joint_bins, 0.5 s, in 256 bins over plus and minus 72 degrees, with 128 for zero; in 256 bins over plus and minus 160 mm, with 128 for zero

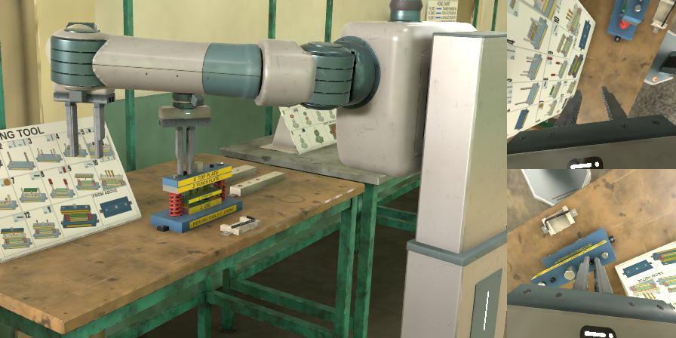R joints 78 1 -78 77 -105 98 102, 617 105 146, 0 0 -100, 46 89 0, 12. L joints 95 54 -91 92 93 -92 -19, 639 385 229, 0 0 -100, -84 -54 0, 49. Torso joints 736. Base. Camera -672 1211 579, 66 -71 -24, -72 -69 3

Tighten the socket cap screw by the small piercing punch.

124 127 134 128 122 133 189 1 128 128 128 128 128 128 128 98 128 128 128 128
